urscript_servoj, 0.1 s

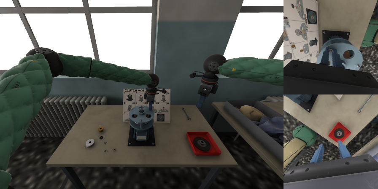R joints 115 65 -106 122 -78 90 6, 634 -329 372, 0 0 -100, 77 -64 0, 46. L joints 106 19 -112 98 102 -72 154, 759 -65 241, 0 0 -100, -99 17 0, 12. Torso joints 686. Base. Head 0 30. Camera 154 -4 709, 86 0 -51, 0 -100 0
servoj([2.0142, 1.1331, -1.8580, 2.1333, -1.3613, 1.5697, 0.1006]) # right
rq_move(148) # right
servoj([1.8439, 0.3312, -1.9544, 1.7019, 1.7866, -1.2526, 2.6868]) # left
rq_move(226) # left
set_torso([0.686])
set_base([0.000, 0.000, 0.0000])
set_head([0.0007, 0.5251])

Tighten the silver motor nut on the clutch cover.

servoj([1.8383, 0.3330, -1.9478, 1.7016, 1.7811, -1.2578, 2.6197]) # left
rq_move(254) # left
set_base([0.000, 0.000, -0.0002])
set_head([-0.0016, 0.5262])
